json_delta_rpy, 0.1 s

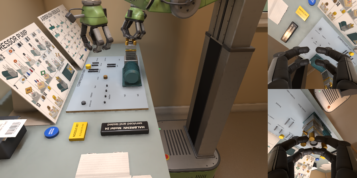R 359 -43 996, 18 21 -96, -76 65 0, 15, tips 19 -17 131, 18 14 131, -18 7 131, -18 -7 131. L 490 238 1049, 0 0 -100, 65 -76 0, 15, tips 19 15 131, 18 -16 131, -18 -15 130, -18 15 130. Base. Camera 390 846 1278, -4 -83 -55, -100 5 0

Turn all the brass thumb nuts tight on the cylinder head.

{"right": {"position": {"x": 1.3, "y": -1.5, "z": -0.4}, "rotation": {"roll": 0.0, "pitch": 0.0, "yaw": -5.6}, "grip": 0.01, "thumb": {"thumb_x": 0.0, "thumb_y": 6.5, "thumb_z": -3.0}, "index": {"index_x": 0.0, "index_y": -8.5, "index_z": -5.0}, "middle": {"middle_x": 0.0, "middle_y": -6.1, "middle_z": -5.3}, "ring": {"ring_x": 0.0, "ring_y": 5.7, "ring_z": -4.8}}}
